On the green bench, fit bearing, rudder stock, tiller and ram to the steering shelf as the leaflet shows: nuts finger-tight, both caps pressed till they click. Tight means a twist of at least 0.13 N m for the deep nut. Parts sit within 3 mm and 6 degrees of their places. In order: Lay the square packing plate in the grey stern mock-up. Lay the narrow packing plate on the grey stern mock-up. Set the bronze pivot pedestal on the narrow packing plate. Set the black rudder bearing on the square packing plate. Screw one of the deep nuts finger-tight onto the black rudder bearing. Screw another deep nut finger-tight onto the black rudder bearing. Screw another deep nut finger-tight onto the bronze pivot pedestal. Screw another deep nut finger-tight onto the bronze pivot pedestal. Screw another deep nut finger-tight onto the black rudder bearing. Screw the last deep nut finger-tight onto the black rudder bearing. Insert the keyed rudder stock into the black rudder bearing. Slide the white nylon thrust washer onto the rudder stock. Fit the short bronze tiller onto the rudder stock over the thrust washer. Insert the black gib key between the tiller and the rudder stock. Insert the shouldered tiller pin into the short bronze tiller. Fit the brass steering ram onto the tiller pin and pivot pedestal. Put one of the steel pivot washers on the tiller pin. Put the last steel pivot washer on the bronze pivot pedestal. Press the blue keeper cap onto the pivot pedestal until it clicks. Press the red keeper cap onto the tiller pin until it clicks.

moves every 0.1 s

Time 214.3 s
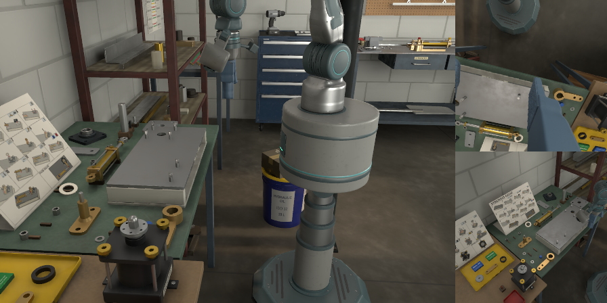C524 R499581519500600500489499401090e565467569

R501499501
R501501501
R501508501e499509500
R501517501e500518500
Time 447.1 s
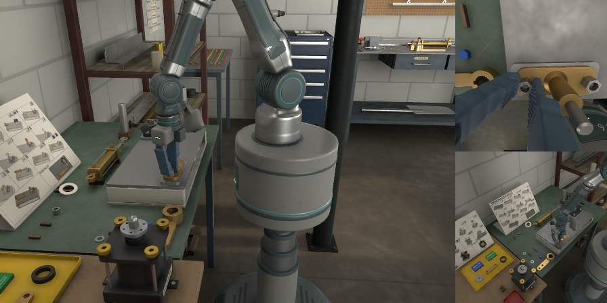C524 R458634503500600500538500592018e501488526

R502502502500504500500
R504502501500523500500
R505502500500543500500
R505502499500552501500
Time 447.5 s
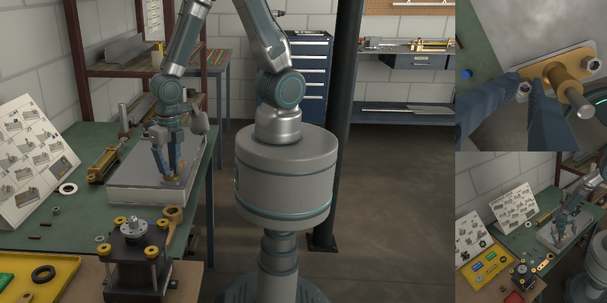C524 R458634503500600501573499569018e502488526

R504502498499554501500
R504502498500553500500
R503502498500553500500
R502502498500554501500
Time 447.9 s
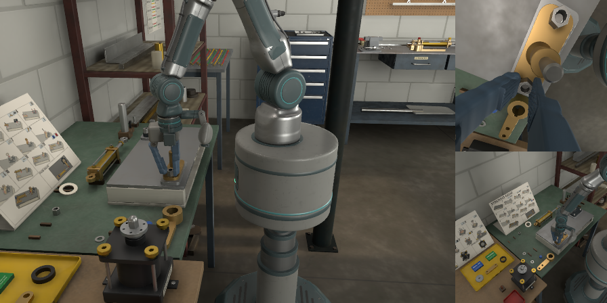C524 R459634501500600501600500507018e502488525

R502502498500550501510
R502502499500532501500
hold
hold
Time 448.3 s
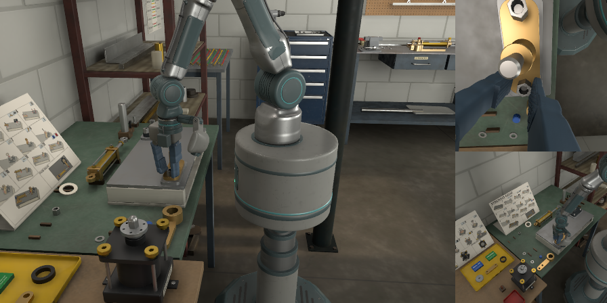C524 R459635500500600501592500460028e501488524

R501498501500497500500
R503497502500481500500
R505496504499463500500
R504497505499455500500
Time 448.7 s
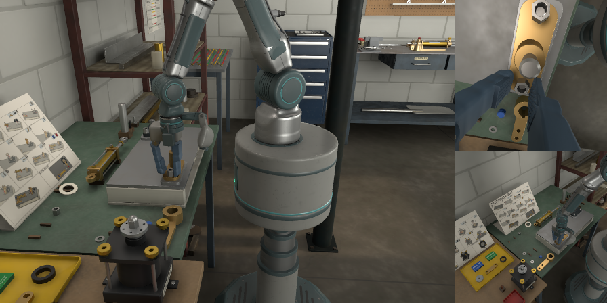C524 R460634501500600500600500496028e503488525

R501499505500454500500
R498500504500454500500
R497501504500458500472
R498501503500474500500
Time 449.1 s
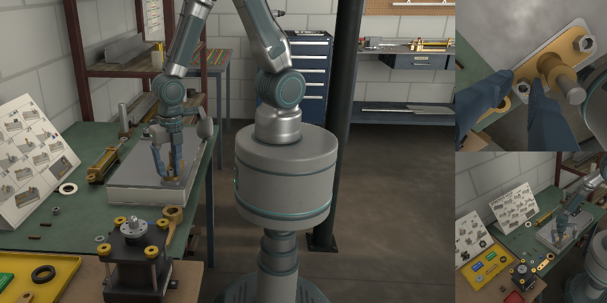C524 R459634503500600500583500556022e502488526

R500500501500491500500
hold
R503499501500504500500
R503499500500522500500
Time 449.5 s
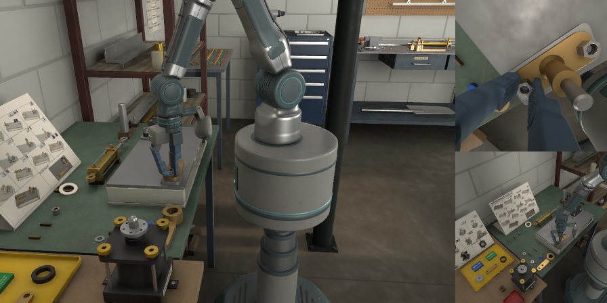C524 R458635502500600500584500554018e501488526

R504499499500542500500
R503499498500551500500
R503499497501549500500
R502499499500532500500
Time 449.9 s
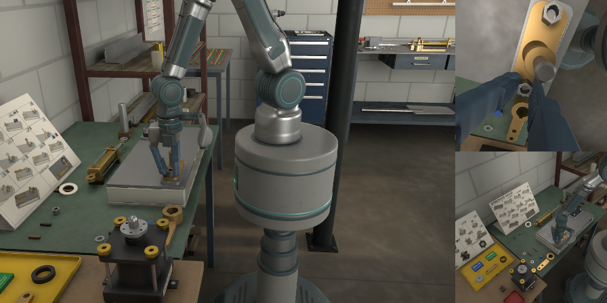C524 R459635501500600501600500496018e501488525

R502499500
hold
R502499501500503500500
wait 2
R502499501500503500510
hold
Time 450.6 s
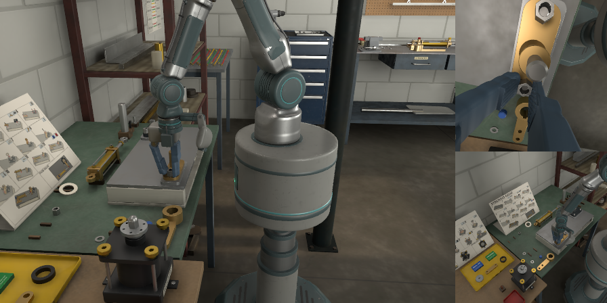C524 R459635501500600500599500487018e501488525

R502498501
hold
hold
hold
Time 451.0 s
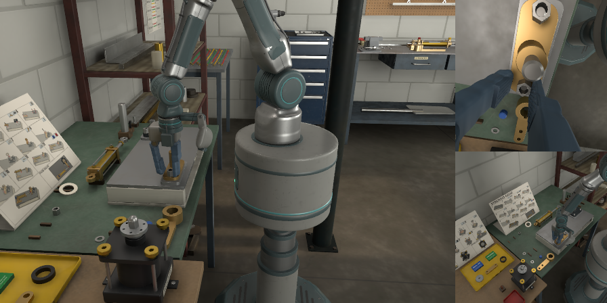C524 R459634501500600500599500485028e502488525

hold
R502484500
R499472500
R481480500500498500500
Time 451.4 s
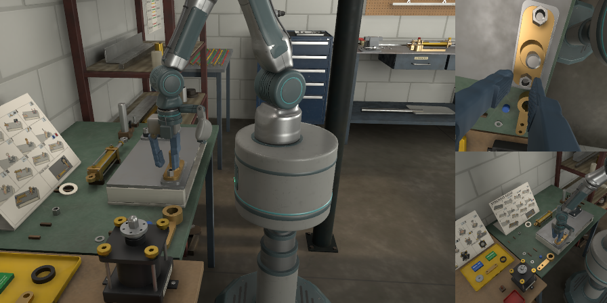C524 R458627501500600500599500485028e506486528

R461496499500495500500
R449505497500493500500
R448506496500492500500
R448506493500490501500
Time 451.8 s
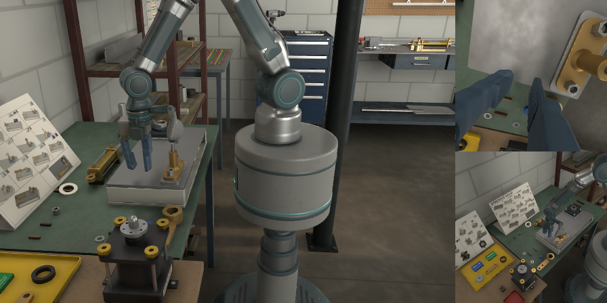C524 R436629499501600500600499496028e494492525

R448506490500487501500
R449507487500484501500
R450508485500482501500
R450510485500482501500
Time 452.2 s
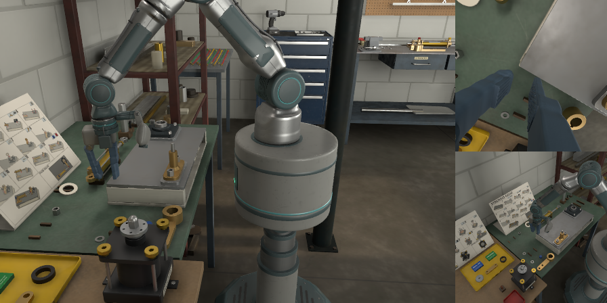C524 R416632494501600501598499517028e480503521

R451513485499483501500
R452517487499484501500
R452520488500486501500
R454522490500487502500
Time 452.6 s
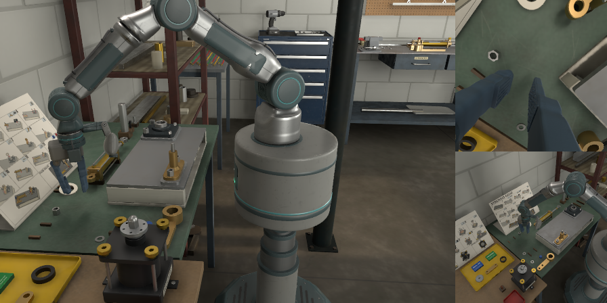C524 R392641487501600501590498543028e465519516

R457523491499489502500
R466519494499491501500
R476513496500494501500
R488506498500497502500
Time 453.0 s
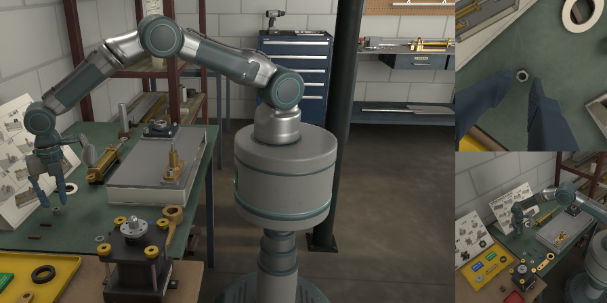C524 R379649485501600501585499553028e456536514

R497501499
hold
hold
R499503502499500500500
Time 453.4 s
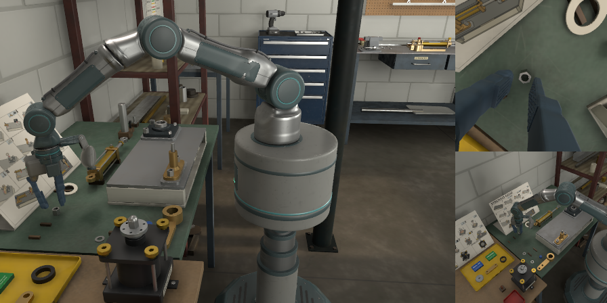C524 R378649484500600501584500554028e455536514

R498507504
R499507504
R500505501
R501506500
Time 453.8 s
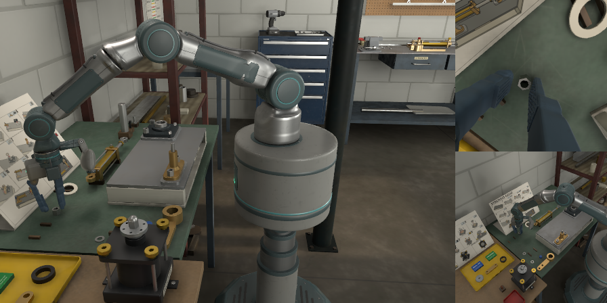C524 R377653485500600500584500554028e454539514

R501509500
R501508501
R502506501
R502504501
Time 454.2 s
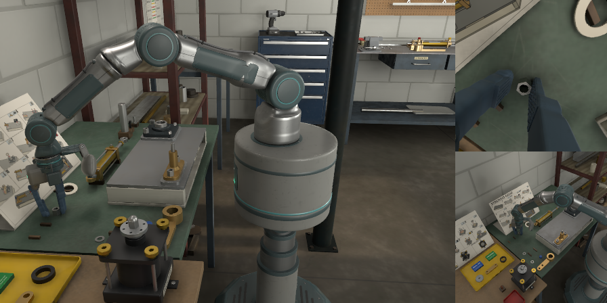C524 R377656485500600500584500554028e453541514

R501503501
R501501501
hold
R501501501500500500472
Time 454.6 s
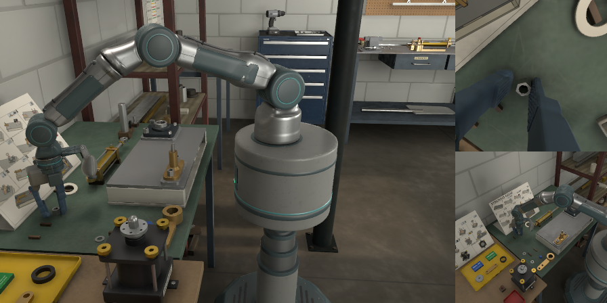C524 R377657485500600500584500554028e453542514

hold
hold
hold
hold
hold
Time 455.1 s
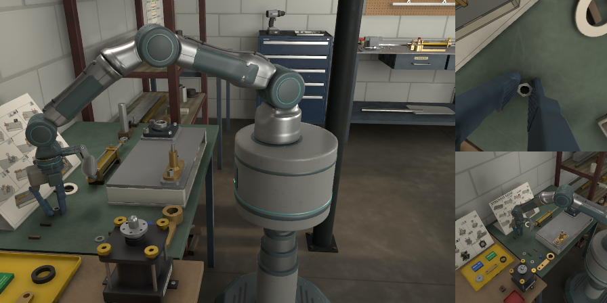C524 R377657485500600500584500554018e453542514

R501493501
R503485504
R511475516
R521470530
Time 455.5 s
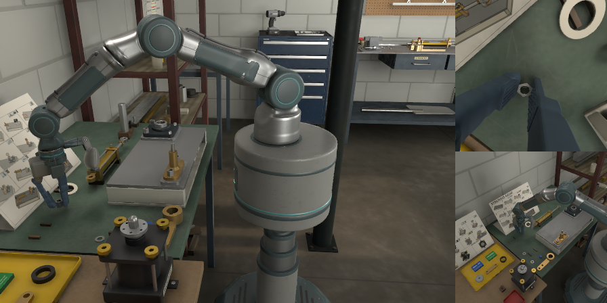C524 R380650489499600500584500554018e455536516

R526466538500501500500
R528467540500502499500
R528469540
R529471541501502499500
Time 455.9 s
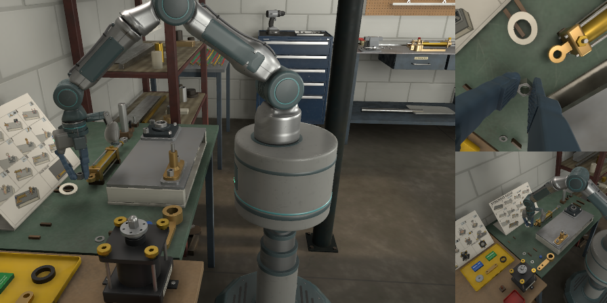C524 R390639504499600499585501552018e464516526

R530475544501502499500
R531480546
R532487547500502499500
R533492547
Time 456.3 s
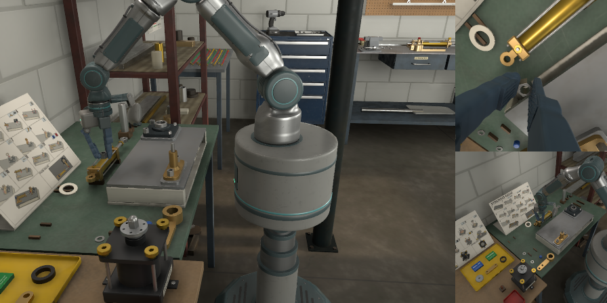C524 R405630526499600499587501549018e475503536

R533496548501502499500
R533497548501502499500
R533498548
R533499548501501499500
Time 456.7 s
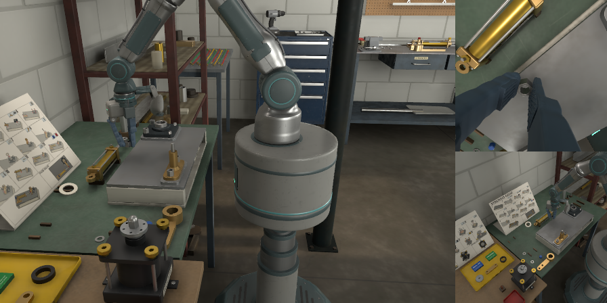C524 R419629547500600499588501548018e483496546

R533499548501502499500
R532499547
R532499547501502500500
R531499545501502500500
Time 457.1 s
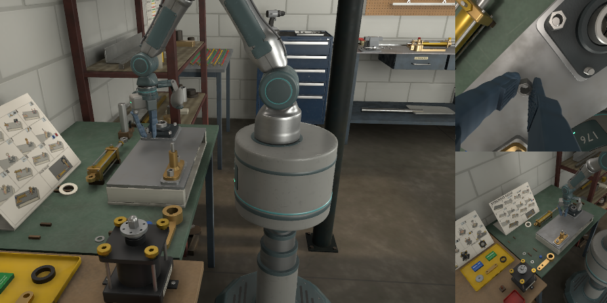C524 R433629567499600499589501545018e491491556

R525499537
R518499526501501499500
R509499513
R503499504
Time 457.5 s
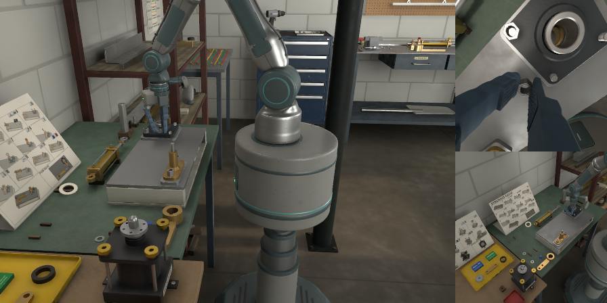C524 R439629577500600500590500544018e495489561

hold
hold
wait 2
R500498499
R500498498
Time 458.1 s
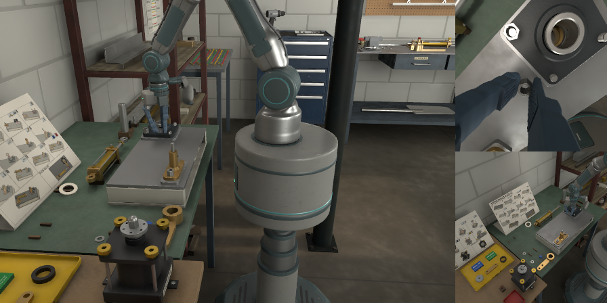C524 R439629577500600500590500544018e495490561

hold
hold
R501499500
R502499501
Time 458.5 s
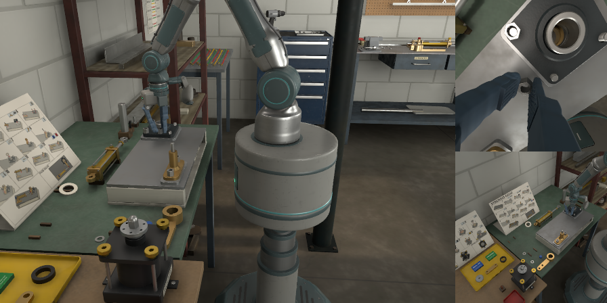C524 R439629577500600500590500544018e495490561

R509500509
R516500517500500499500
R519500520
R517501518
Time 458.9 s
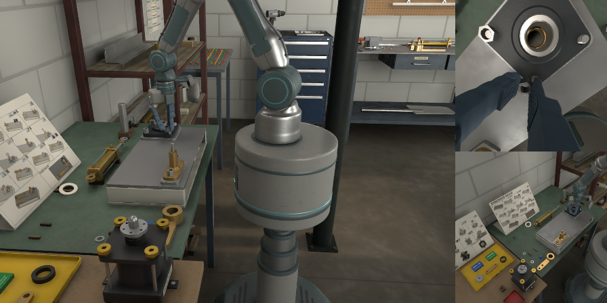C524 R444630583501600500590499544018e497489564

R510501510501500499500
hold
R501499499
hold
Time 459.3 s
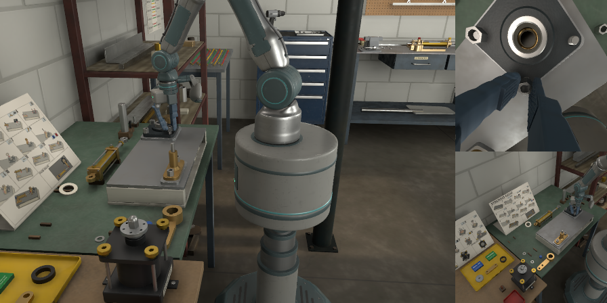C524 R446630586502600501590498544018e497489565

hold
hold
R501500499
R501502499
R501503500
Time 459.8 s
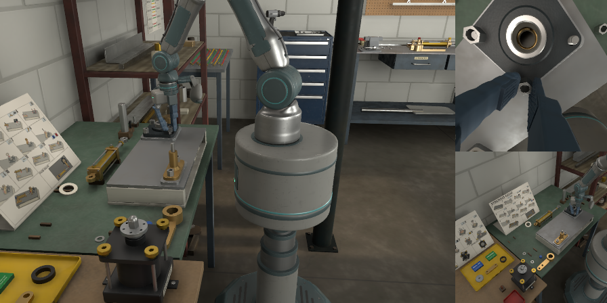C524 R446631586502600501590498544018e497489565

R501504499
R501499499
hold
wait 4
R501500497500524500500
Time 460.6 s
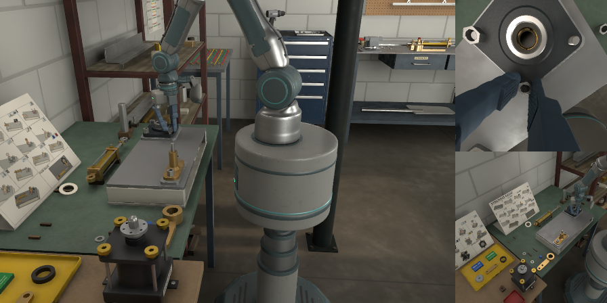C524 R446631586502600501590498544018e497489565

R501502495500548500500
R500502494500557500500
R499502494500558500500
R499502494501559500500
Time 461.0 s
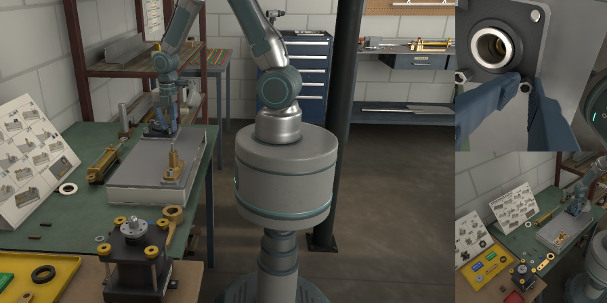C524 R446631584502600499594498467018e497489565

R499502494501559500500
R499502496500558500500
R499502497500558500500
R498502499500558500500
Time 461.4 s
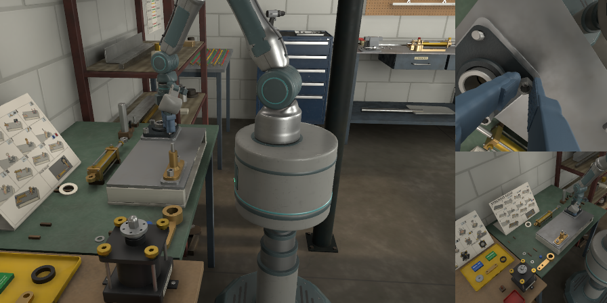C524 R445631583500600498535498406018e497489564

R497502500500558500500
R497502501501559500500
R496502501501559500500
R498502502501558500500
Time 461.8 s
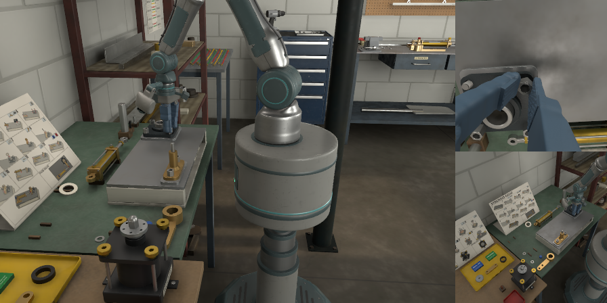C524 R443632583499600498450498414018e496490565

R499501502501558500500
R500501503501558500500
R501501503501558499500
R502501503501559499500
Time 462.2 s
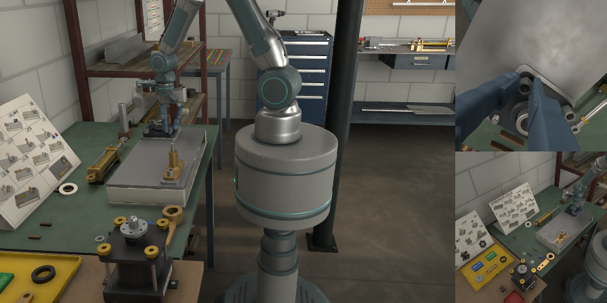C524 R442632585498600499401498483018e496490565

R503501503501559499500
R504501503501559499500
R504501502501558499500
R505501502501558498500
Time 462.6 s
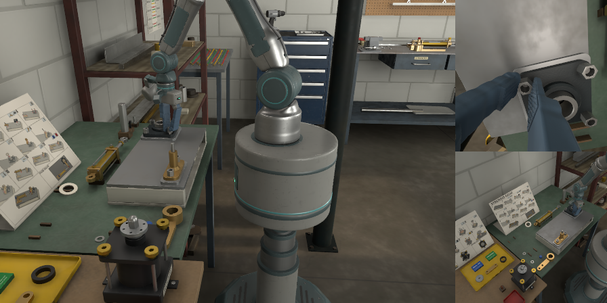C524 R443632586498600501424498565018e496490565

R506500501501559498500
R506499500501559499500
R506498499500554499500
R504497499500534499500
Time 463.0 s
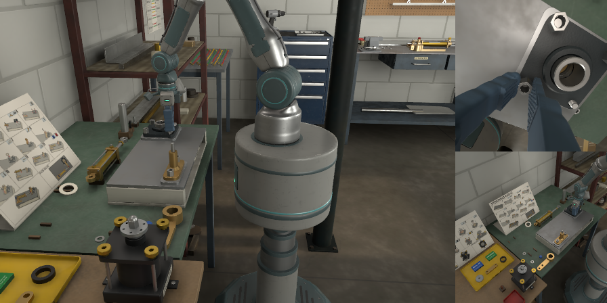C524 R444632587500600501500499600018e496490565

hold
hold
R501497498500500499500
hold
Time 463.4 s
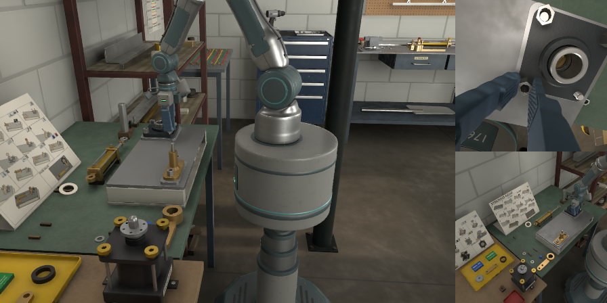C524 R445632587500600502511498599018e496490565

hold
R501499499500500500500
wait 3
R501499499500500500510
hold
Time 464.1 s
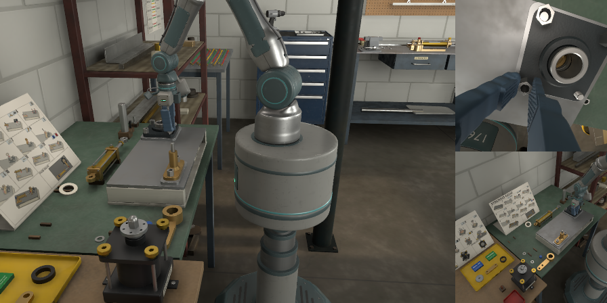C524 R445632587500600502511498599018e496490565

hold
hold
R501499499500498500500
R499499500499480500500
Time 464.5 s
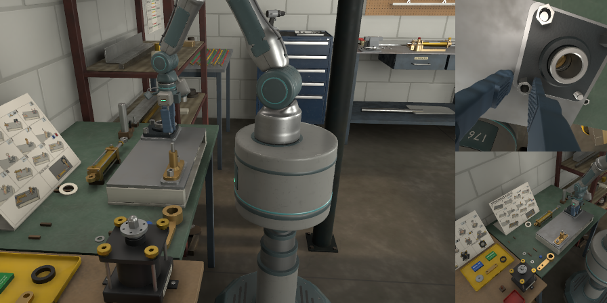C524 R445632587500600502510498600028e496490566

R496500501498458500500
R494499500498446500500
R495496497499443500500
R497496495499442500500
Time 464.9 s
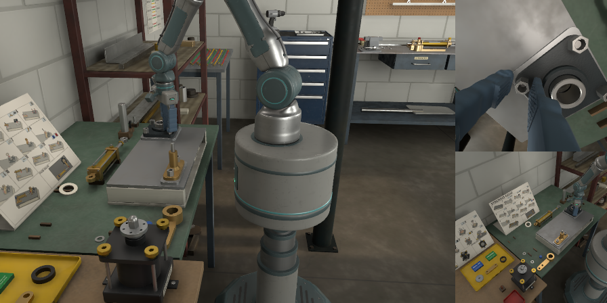C524 R442631587501600500440501580028e495490566

R497497494499442501500
R498499494499443501500
R499499494500443501500
R501499493500442500500
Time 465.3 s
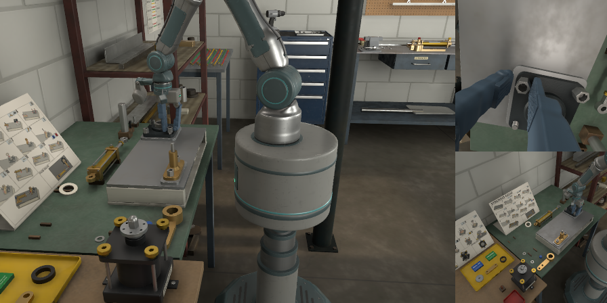C524 R441631585500600500401500517028e495490565

R503498493499442500500
R504498494499443500500
R505499495499443500500
R506499495499443500500
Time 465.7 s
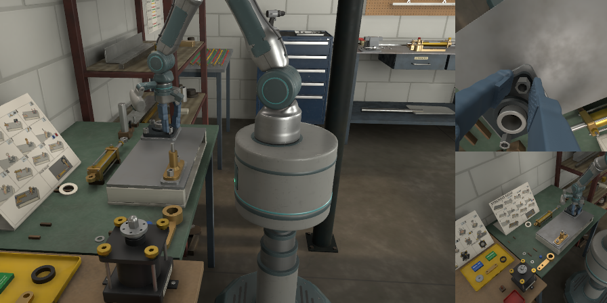C524 R442631582500600501432501427028e495490563

R506499496499443500500
R507499498499443500500
R507499500499443500500
R507499501499442500500
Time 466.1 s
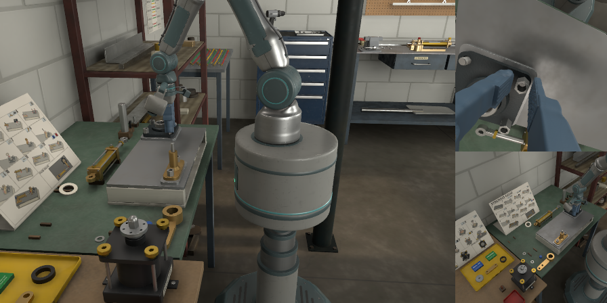C524 R445631582500600500512500401028e497489563

R507499502500442500500
R506499503500443500500
R505499504499443500500
R504500505499443500500
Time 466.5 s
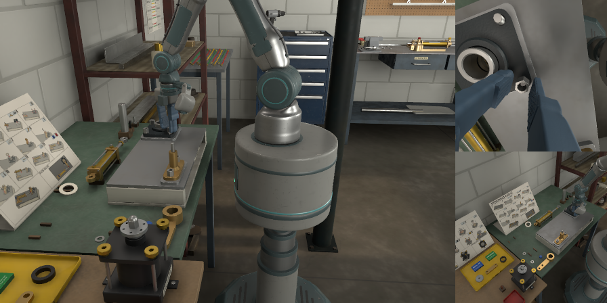C524 R447631583500600500577500437028e498488564

R503502505500443500500
R500502505500442500500
R498501504500444500472
R498500503500462500500
